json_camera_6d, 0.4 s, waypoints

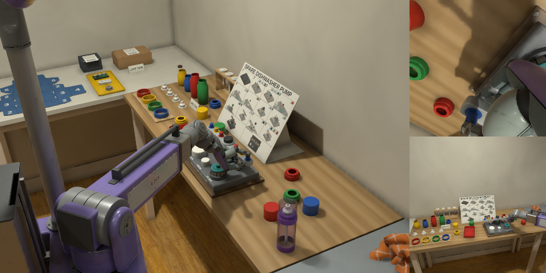R 147 83 1632, 95 -3 32, -12 88 46, 9, tips 15 25 121, 15 68 123, 7 32 76, -8 28 68, -16 30 59. Base. Camera 1856, -5 -86 -50
{"arm": {"position": [0.147, 0.083, 1.632], "rotation": [0.296, 0.469, -0.832, -0.120, 0.882, 0.455], "gripper": 0.009, "thumb": [0.015, 0.025, 0.121], "index": [0.015, 0.068, 0.123], "middle": [0.007, 0.032, 0.076], "ring": [-0.008, 0.028, 0.068], "little": [-0.016, 0.030, 0.059]}, "base": [0.000, 0.000, 0.000]}

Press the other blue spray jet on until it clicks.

{"arm": {"position": [0.143, 0.085, 1.631], "rotation": [0.296, 0.469, -0.832, -0.121, 0.882, 0.455], "gripper": 0.000, "thumb": [0.017, 0.046, 0.115], "index": [0.019, 0.043, 0.117], "middle": [0.007, 0.032, 0.072], "ring": [-0.008, 0.028, 0.063], "little": [-0.017, 0.031, 0.056]}, "base": [0.000, 0.000, 0.000]}
